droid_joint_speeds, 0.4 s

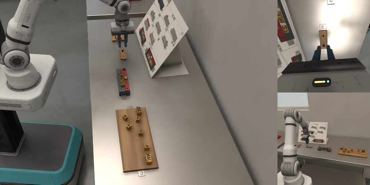R joints -25 23 104 -1 53 -79, 525 213 62, 0 -1 -100, -97 -25 0, 20. Torso joints 406. Base. Camera 663 -1051 955, -3 72 -70, 100 6 3

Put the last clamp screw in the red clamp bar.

[-0.02, 0.05, 0.01, 0.01, -0.06, -0.03, 0.82, 0.000, 0.000, 0.000, 0.000]
